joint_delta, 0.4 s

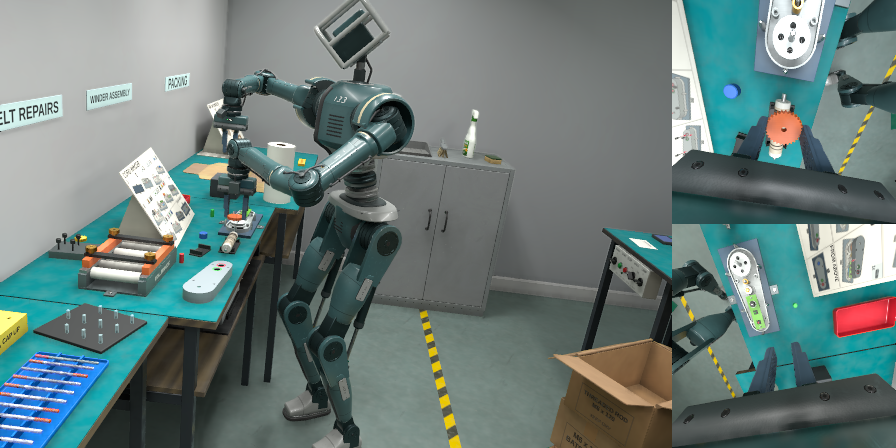R joints 112 76 -110 129 -85 88 -8, 339 -299 245, 0 0 -100, 87 -50 0, 22. L joints 55 9 -72 93 -125 101 -49, 401 -21 97, 0 0 -100, -84 55 0, 44. Torso joints 457. Base. Camera 991 1621 644, -48 -82 -30, -88 47 12

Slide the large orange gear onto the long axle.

R500500500500501500500500 L505364447427485490736494 B500500500
